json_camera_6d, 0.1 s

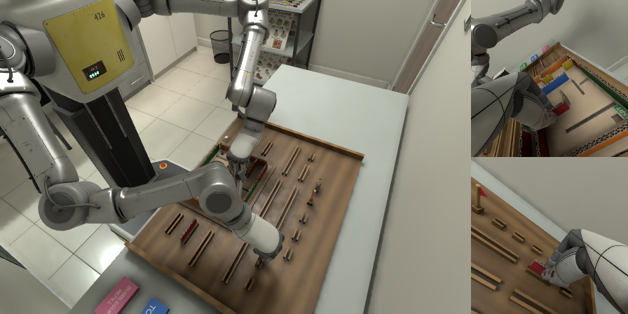R 73 234 637, 3 66 75, 87 35 -35, 0, tips 17 42 134, 18 59 135, 7 48 69, -11 45 61. L 5 43 817, -1 70 71, 49 -61 62, 0, tips 17 -42 134, 17 -61 135, 7 -48 68, -11 -46 60. Base. Camera 698, -3 -65 -76
{"right": {"position": [0.073, 0.234, 0.637], "rotation": [0.494, -0.667, 0.558, 0.869, 0.355, -0.346], "gripper": 0.000, "thumb": [0.017, 0.042, 0.134], "index": [0.018, 0.059, 0.135], "middle": [0.007, 0.048, 0.069], "ring": [-0.011, 0.045, 0.061]}, "left": {"position": [0.005, 0.043, 0.817], "rotation": [-0.869, -0.360, 0.338, 0.494, -0.613, 0.616], "gripper": 0.000, "thumb": [0.017, -0.042, 0.134], "index": [0.017, -0.061, 0.135], "middle": [0.007, -0.048, 0.068], "ring": [-0.011, -0.046, 0.060]}, "base": [0.000, 0.000, 0.000]}

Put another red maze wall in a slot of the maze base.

{"right": {"position": [0.061, 0.197, 0.624], "rotation": [0.494, -0.667, 0.558, 0.869, 0.356, -0.344], "gripper": 0.000, "thumb": [0.018, 0.054, 0.130], "index": [0.020, 0.048, 0.131], "middle": [0.007, 0.049, 0.067], "ring": [-0.011, 0.046, 0.061]}, "left": {"position": [0.006, 0.043, 0.817], "rotation": [-0.869, -0.360, 0.339, 0.494, -0.614, 0.616], "gripper": 0.000, "thumb": [0.017, -0.042, 0.134], "index": [0.017, -0.062, 0.135], "middle": [0.007, -0.048, 0.068], "ring": [-0.011, -0.046, 0.061]}, "base": [0.000, 0.000, 0.000]}
